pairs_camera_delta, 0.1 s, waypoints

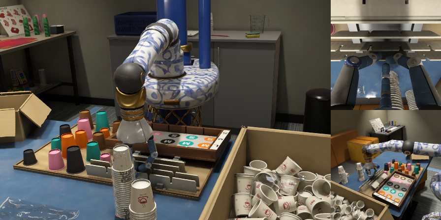R -72 156 1000, 6 93 36, 63 25 -74, 13, tips 0 -18 147, 7 4 141, -16 9 146. Base. Camera 546, -4 -94 -34

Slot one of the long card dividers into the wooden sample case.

position x=+1 y=+7 z=+3 rotation rx=+0.0 ry=-0.9 rz=+0.0 grip=+14 thumb thumb_x=+0 thumb_y=+0 thumb_z=+0 index index_x=+18 index_y=+10 index_z=+10 middle middle_x=+0 middle_y=+0 middle_z=+0 | base forward=+0 left=+0 turn_left=+0.0
